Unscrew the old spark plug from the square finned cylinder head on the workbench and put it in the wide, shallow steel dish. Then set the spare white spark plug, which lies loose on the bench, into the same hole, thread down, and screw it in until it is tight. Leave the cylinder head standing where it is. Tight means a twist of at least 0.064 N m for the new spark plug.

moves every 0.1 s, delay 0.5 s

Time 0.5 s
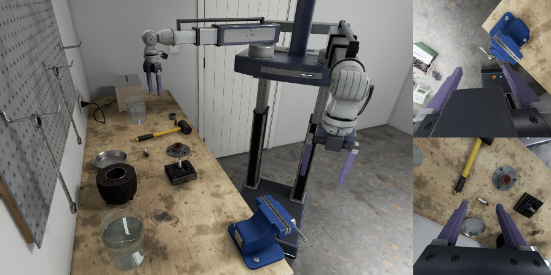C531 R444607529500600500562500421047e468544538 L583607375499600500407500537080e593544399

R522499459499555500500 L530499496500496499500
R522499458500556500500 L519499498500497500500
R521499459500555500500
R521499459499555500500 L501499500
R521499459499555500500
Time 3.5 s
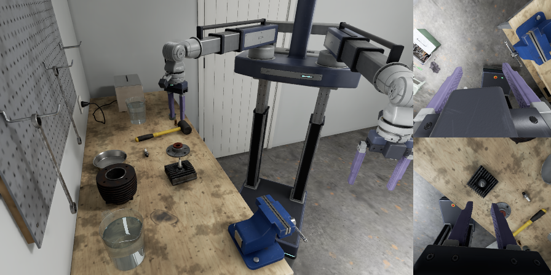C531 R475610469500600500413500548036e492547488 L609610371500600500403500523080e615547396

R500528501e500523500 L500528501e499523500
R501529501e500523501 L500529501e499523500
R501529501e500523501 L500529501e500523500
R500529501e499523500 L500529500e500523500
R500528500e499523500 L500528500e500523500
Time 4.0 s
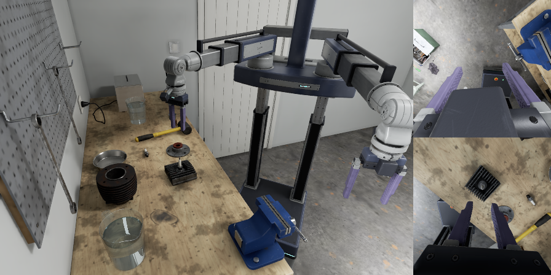C531 R475622469500600500413500548036e492560488 L609622371500600500403500523080e615560396

R500529500e499523500 L501529500e500523500
R501529500e500523500 L501528501e500523500
R501529501e500523500 L501529501e500523500
R500528501e500523501 L500528501e499523500
R500526501e499523500 L500526500e499523500
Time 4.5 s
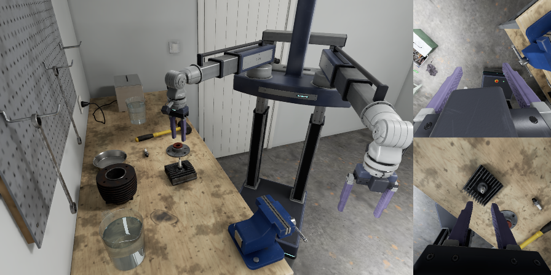C531 R475635469500600500413500548036e492572488 L609635371500600500403500523080e615572396

R500521500e499522500 L500521500e499522500
R500513500e500514500 L500513501e500514500
hold
hold
R501498501
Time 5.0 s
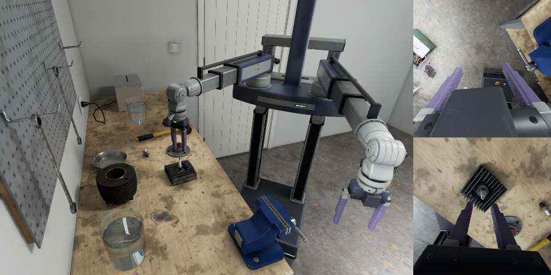C531 R476648469500600500413500548036e492585488 L609648371500600500403500523080e615585396

hold
hold
hold
R500502501e499503500 L501502500e500503500
R500510501e499511500 L501510500e500511500
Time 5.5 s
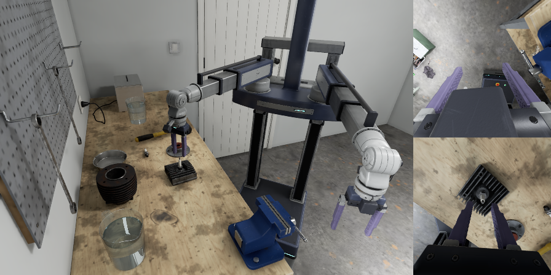C531 R476651469500600500413500548036e492588488 L609651371500600500403500523080e615588396

R500519500e499519500 L500519500e500519500
R500524500e499523500 L500524500e499523500
R500524500e500524500 L500524501e499524500
R501520501e500521500 L500519501e500521500
R501511501e500513500 L500511501e500513500
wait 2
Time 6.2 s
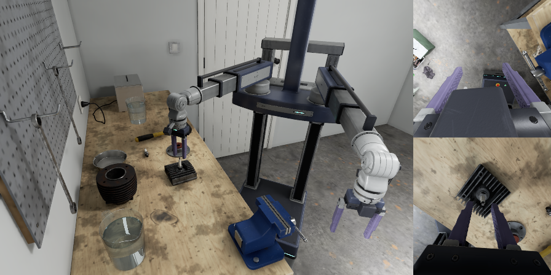C531 R475656469500600500413500548036e492595488 L609656371500600500403500523080e615595396

hold
R500499500
hold
R500499501500500500464
R499499502
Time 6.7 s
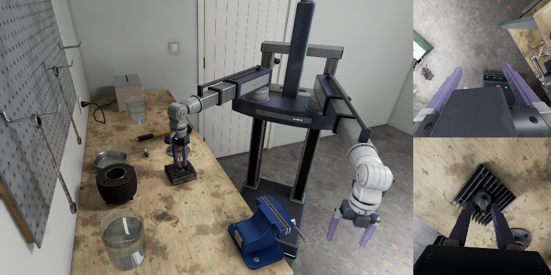C531 R476664469500600500413500548036e492601488 L609664371500600500403500523080e615601396

hold
hold
R500499501
hold
hold
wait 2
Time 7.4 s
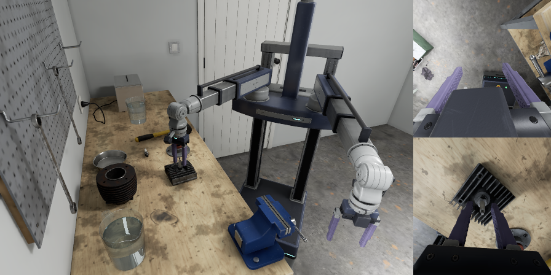C531 R475663469500600500413500548036e492601488 L609663371500600500403500523080e615601396

hold
hold
hold
R500501501 L501501500
R500502501 L501502500
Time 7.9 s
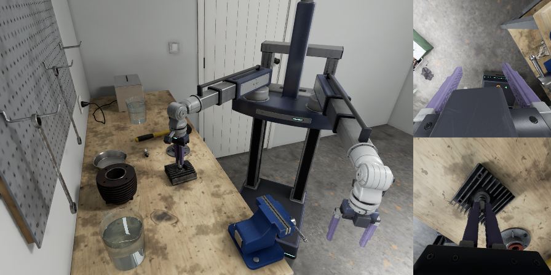C531 R475663469500600500413500548010e492601488 L609663371500600500403500523080e615601396

L500502500
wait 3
R500501500500477499500
R500501500501453499500
R500500500501442500500
R500500500500441500500
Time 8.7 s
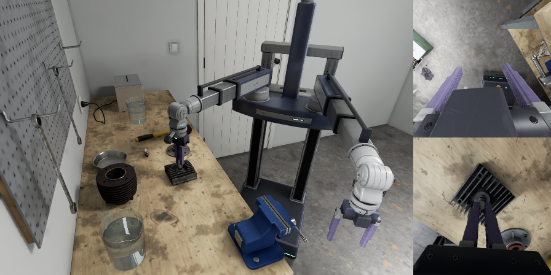C531 R475664469499600500413500548010e492601488 L609664371500600500403500523080e615601396

R500500500500440500500
R500500500500440500500
R501500500500441499500
R501500500500440499500
R501500501500440500500
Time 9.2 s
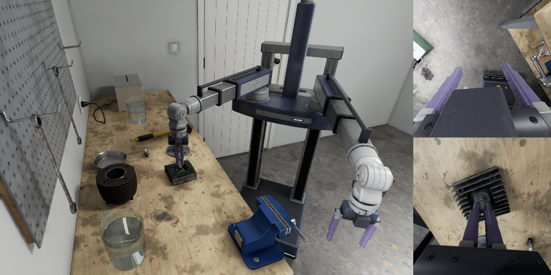C531 R475664469500600500401500490010e492601488 L609664371500600500403500523080e615601396

R501500501500441500500
R501500501501440500500
R501500501501441500500
R501500501501440500500
R501500501501441499500
